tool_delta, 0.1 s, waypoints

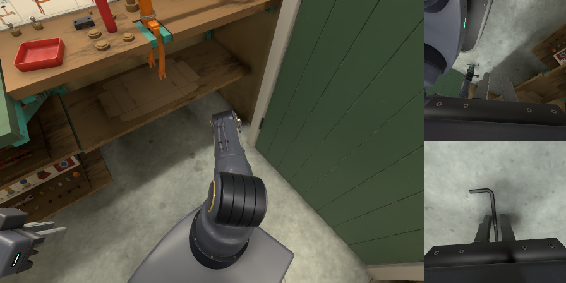R 106 1097 530, -7 100 3, 40 0 92, 18. L -306 417 71, 11 94 32, -94 0 33, 20. Base. Camera 1112, 0 84 55, 100 0 0

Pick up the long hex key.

R499499503 L500500499500500499500 B500500500
